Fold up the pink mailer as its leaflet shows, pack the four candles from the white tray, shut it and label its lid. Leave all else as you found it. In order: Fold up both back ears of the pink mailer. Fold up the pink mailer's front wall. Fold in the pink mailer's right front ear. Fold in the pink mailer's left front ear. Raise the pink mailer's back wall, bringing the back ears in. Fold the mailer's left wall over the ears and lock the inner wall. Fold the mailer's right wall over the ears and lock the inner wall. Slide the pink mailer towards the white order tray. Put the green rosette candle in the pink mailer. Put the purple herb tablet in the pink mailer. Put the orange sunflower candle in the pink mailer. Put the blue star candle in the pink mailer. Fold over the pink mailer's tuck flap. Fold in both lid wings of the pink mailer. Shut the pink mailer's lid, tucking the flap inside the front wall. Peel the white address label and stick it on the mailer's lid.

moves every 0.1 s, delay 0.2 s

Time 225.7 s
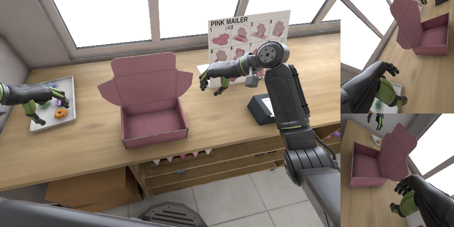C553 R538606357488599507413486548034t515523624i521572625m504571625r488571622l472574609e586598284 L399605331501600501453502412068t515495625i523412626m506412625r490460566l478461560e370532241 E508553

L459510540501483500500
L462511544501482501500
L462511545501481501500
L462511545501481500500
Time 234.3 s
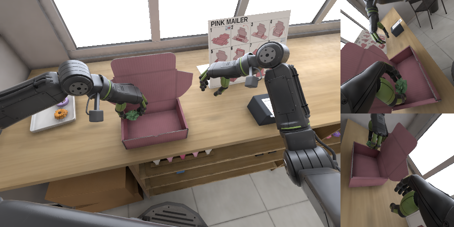C553 R538606357488599507413486548034t515523624i521572625m504571625r488571622l472574609e586598284 L476612336496599510406500465040t515489624i524433626m506435625r490457556l478459551e388574291 E508553

L535501508501507500500
L512499501
hold
L499499498
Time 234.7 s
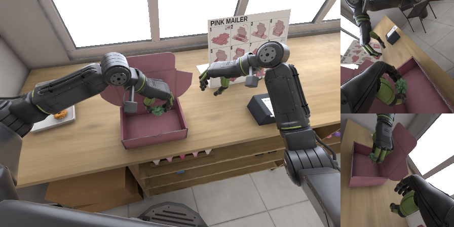C553 R538606357488599507413486548034t515523624i521572625m504571625r488571622l472574609e585598283 L492612340496599511403499476040t515489624i524433626m506435625r490457556l478459551e401579302 E508553

L500502500
L500514504502500500500
L500527507504500501500
L500533508504500501500
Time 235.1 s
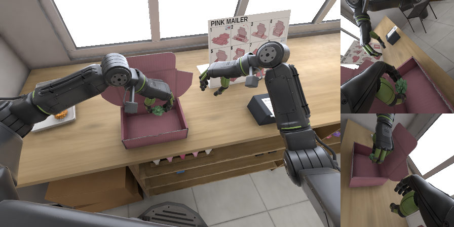C553 R538606357488599507413486548034t515523624i521572625m504571625r488571622l472574609e586598284 L492615341497599513403500476040t515489624i524433626m506435625r490457556l478459551e401580302 E508553

L499532508504501500500
L499529506504501500500
L499525504503500501500t503484498
L500521503502500501500
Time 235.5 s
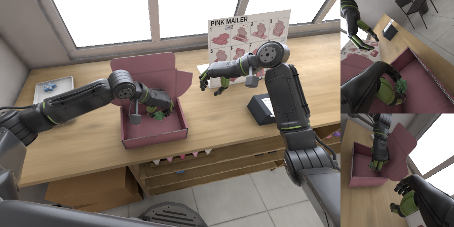C553 R538606357488599507413486548034t515523624i521572625m504571625r488571622l472574609e586598284 L492629345496598518403501477040t515489624i524433626m506435625r490457556l478459551e402586299 E508553

L500518502502500500500
L500510501
Lt501488499i498509498m500502500
L500499499t500496500i499503499m500501500
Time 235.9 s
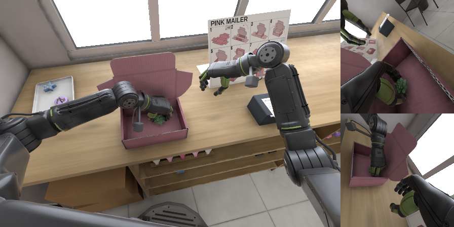C553 R538606357488599507413486548034t515523624i521572625m504571625r488571622l472574609e586598284 L491637346496598521403501476040t516489624i524433626m506435625r490457556l478459551e403589297 E508553

Lt500501500i500499500m500499500
Lt500503500i500497500m500497500
Lt500505500i500495500m500494500
Lt500503500i500488499m500488500r500502504l500500503
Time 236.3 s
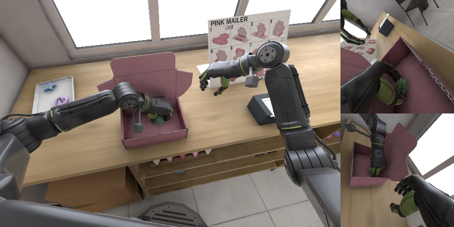C553 R538606357488599507413486548034t515523624i521572625m504571625r488571622l472574609e586598284 L491637346496598521403501476044t516491624i524431626m506434625r490457556l478459551e403589297 E508553

Lt499499500i500488499r500501503l500501503
Lt499494500i500494499r500502507l501502506
Lt499492500i499500500r500501504
Li500502500l500500503
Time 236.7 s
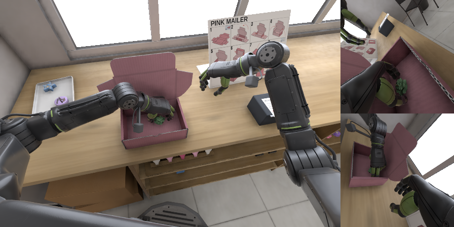C553 R538606357488599507413486548034t515523624i521572625m504571625r488571622l472574609e586598284 L491637346496598521403501476056t515491624i524419625m506422625r490459560l478460555e403589297 E508553

Lt500496500i500502500r500500502l500500502
hold
L501497498r500500502
L501485497499500500500r500500502l501500501
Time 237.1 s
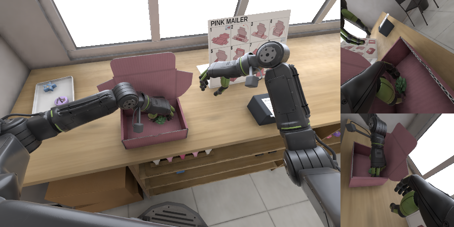C553 R538606357488599507413486548034t515523624i521572625m504571625r488571622l472574609e586598284 L491637346496598521403501476049t515485625i524421625m506422625r490460564l478461558e403589297 E508553

L501473496498500500500
L501465493497500499500
L502461491496500499500
L502458490495500499500
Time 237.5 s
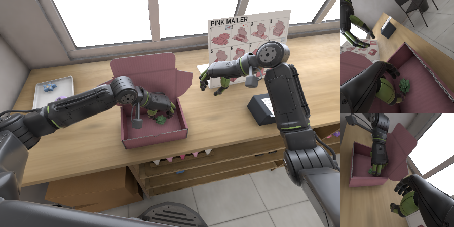C553 R538606357488599507413486548034t515523624i521572625m504571625r488571622l472574609e586598284 L492628344496598518403501476048t515485624i524422625m506422625r490460565l479461559e402585299 E508553

L502459490494500499500
L501474493496500499500
L501490497
hold
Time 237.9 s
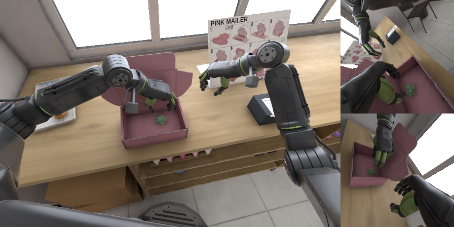C553 R538606357488599507413486548034t515523624i521572625m504571625r488571622l472574609e586598284 L492612341498599511403501476048t515485624i524422625m506422625r490460566l479461559e402580302 E508553

hold
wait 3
L500500499
hold
hold
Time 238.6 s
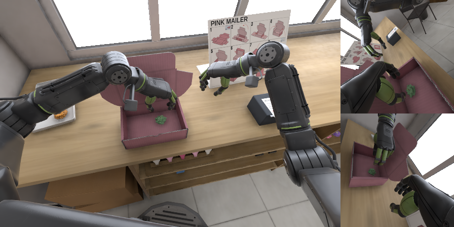C553 R538606357488599507413486548034t515523624i521572625m504571625r488571622l472574609e586598284 L492612341498599511403501476048t515485624i524422625m506422625r490460566l479461559e402579302 E508553

hold
L476497492500495500500t500512500i500488500m500488500
L451495485500491499500t500514500i500486500m500486500e456484467
L440493482500490499500i500489500
L441494482499489499500
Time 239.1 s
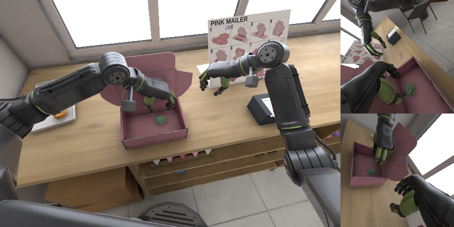C553 R538606357488599507413486548034t515523624i521572625m504571625r488571622l472574609e585598283 L485612338497599511404501471061t515491625i524415625m506415625r490460566l479461559e392576295 E508553

L442495483499489499500
L443494483499490499500
L443494483499490500500
L443494483499489500500
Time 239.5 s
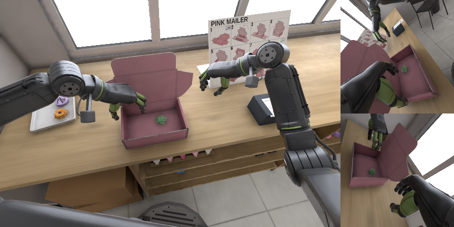C553 R538606357488599507413486548034t515523624i521572625m504571625r488571622l472574609e586598284 L459610331498600510410502456076t515499624i524408625m506408625r490460566l479461559e374562272 E508553

L443494483500489499500
L442494483500490499500
L442494483499490500500e503459453
L443494484499489500500e506472457
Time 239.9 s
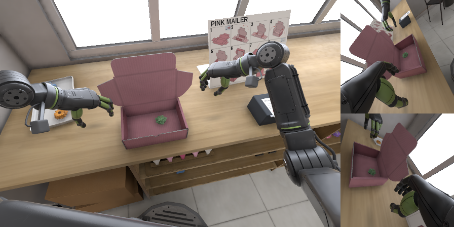C553 R538606357488599507413486548034t515523624i521572625m504571625r488571622l472574609e586598284 L434608324498600509418504442076t515499624i524408625m506408625r490460566l479461559e369538248 E508553

L445495488499489499500
L448496494499489499500
L455498508499488499500
L462501523499486500500
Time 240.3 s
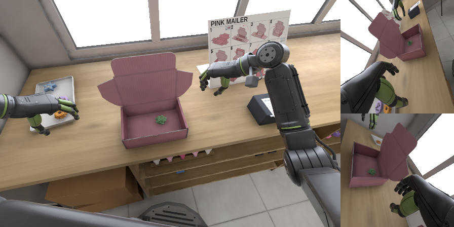C553 R538606357488599507413486548034t515523624i521572625m504571625r488571622l472574609e586598284 L409606319498600507429504429076t515499624i524408625m506408625r490460566l479461559e371530233 E508553

L471505538499485499500
L476507549499484499500
L478507555499484499500
L479507556499484499500
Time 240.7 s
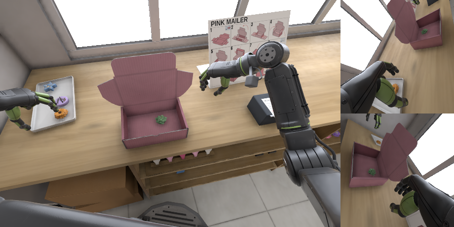C553 R538606357488599507413486548034t515523624i521572625m504571625r488571622l472574609e586598284 L393607332499600505446504416076t515499624i524408625m506408625r490460566l479461559e369535242 E508553

L479507555500483499500
L479507554500483499500
L479507555500483499500
L481506552500484500500
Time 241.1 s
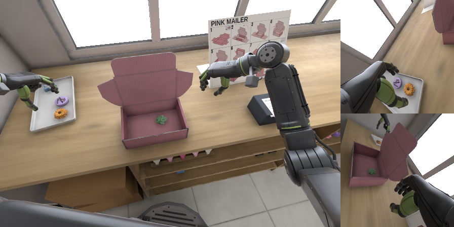C553 R538606357488599507413486548034t515523624i521572625m504571625r488571622l472574609e586598284 L383611356500600503469503405076t515499624i524408625m506408625r490460566l479461559e370552260 E508553

L489503531500490500500
L498499510
hold
hold
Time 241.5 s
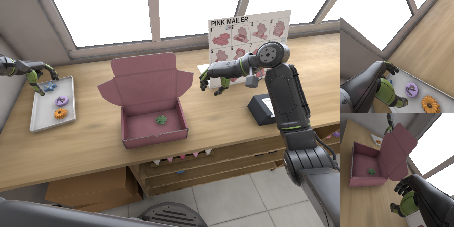C553 R538606357488599507413486548034t515523624i521572625m504571625r488571622l472574609e586598283 L376614373502600502486502401076t515499624i524408625m506408625r490460566l479461559e375562273 E508553

hold
hold
L501499501
hold
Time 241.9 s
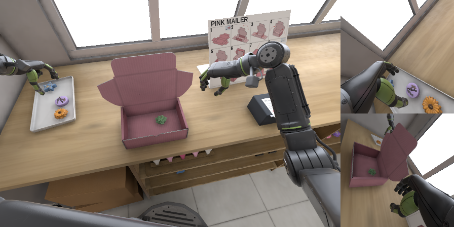C553 R538606357488599507413486548034t515523624i521572625m504571625r488571622l472574609e586598284 L376614373501600503486503401076t515499624i524408625m506408625r490460566l479461559e375562273 E508553

hold
hold
L502513497t500498500i500502500m500502500
L502528496500500501500t500492500i500504500m500504500r500500499l500500499
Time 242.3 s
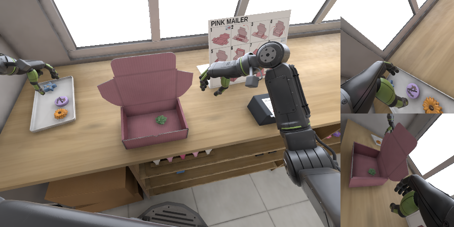C553 R538606357488599507413486548034t515523624i521572625m504571625r488571622l472574609e586598284 L376614374501600503486503401076t515499624i524408625m506408625r490460566l479461559e375562273 E508553

L502532495t500497500i500502500m500502500r500500501l500501500
L502529496t500500499
L502526496t500502500l500500501
L501523497e503506504
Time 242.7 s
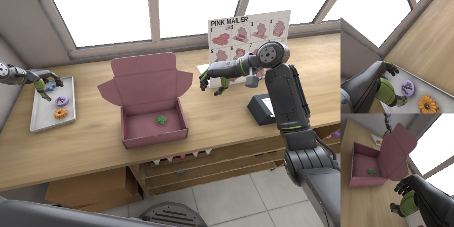C553 R538606357488599507413486548034t515523624i521572625m504571625r488571622l472574609e586598284 L377627372500600502486502401069t515495624i524411625m506411625r490460566l479461559e375565273 E508553

L501520498
L501516500
L501510499
hold
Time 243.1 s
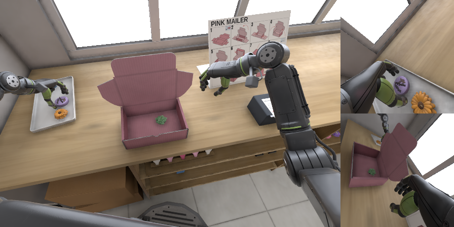C553 R538606357488599507413486548034t515523624i521572625m504571625r488571622l472574609e586598284 L377637372500600502486502401071t515496624i524411625m506410625r490460566l479461560e376568274 E508553

hold
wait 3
L501498498
hold
hold
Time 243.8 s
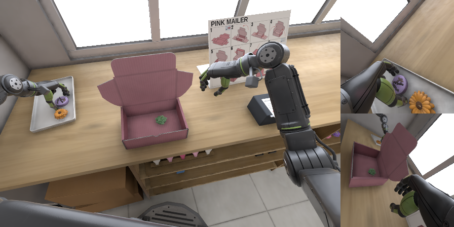C553 R538606357488599507413486548034t515523624i521572625m504571625r488571622l472574609e586598284 L377638372500600503486503401071t515496624i524411625m506410625r490460566l479461560e377569274 E508553

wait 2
L500500499
L500501499
L501501499
L502501499
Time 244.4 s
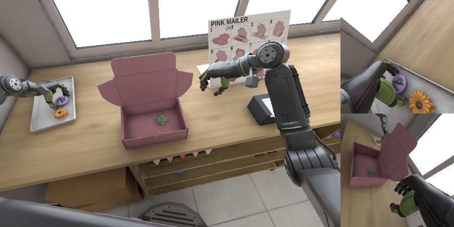C553 R538606357488599507413486548034t515523624i521572625m504571625r488571622l472574609e586598284 L377638372500600502486502401071t515496624i524411625m506410625r490460566l479461560e377569274 E508553

L502503499
Lt500495500i500505500m500505500
L501502498
Li500505500m500505500
